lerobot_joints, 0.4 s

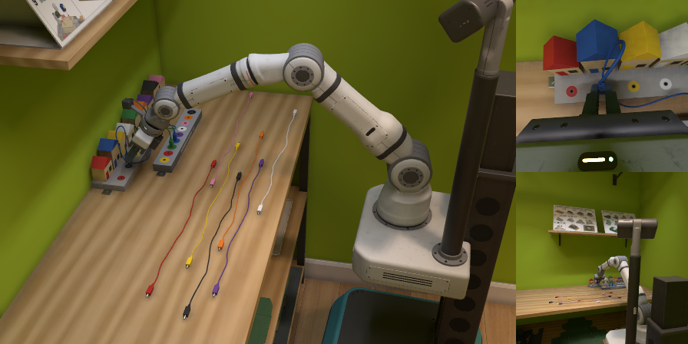R joints -10 41 73 -7 32 10, 821 122 54, 57 4 -82, 7 -100 0, 10. Torso joints 356. Base. Camera 44 1519 1080, 23 -79 -57, -96 -27 -1
{"j1.pos": -10.1, "j2.pos": 40.9, "j3.pos": 73.1, "j4.pos": -6.8, "j5.pos": 31.7, "j6.pos": 10.5, "grip.pos": 9, "t1.pos": 355.9, "forward.pos": 0.0, "left.pos": 0.0, "turn_left.pos": 0.0}

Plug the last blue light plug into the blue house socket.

{"j1.pos": -10.1, "j2.pos": 41.1, "j3.pos": 73.3, "j4.pos": -6.8, "j5.pos": 31.2, "j6.pos": 10.6, "grip.pos": 0, "t1.pos": 355.9, "forward.pos": 0.0, "left.pos": 0.0, "turn_left.pos": 0.0}
